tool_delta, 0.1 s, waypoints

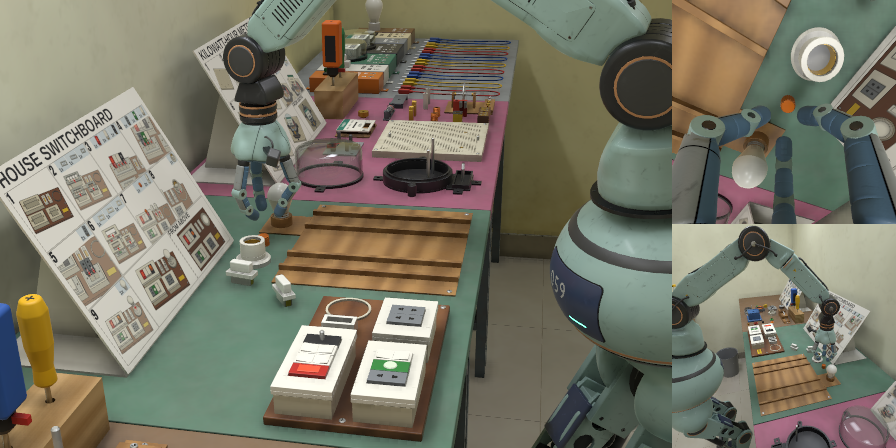R -134 547 1368, 0 100 0, -98 0 22, 30, tips 0 -23 147, 20 12 146, -20 11 146. Base. Camera 611, -1 39 92, 100 3 0

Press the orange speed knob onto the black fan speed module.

R497504524499499500501t500500499i500500500m500500500 B500500500
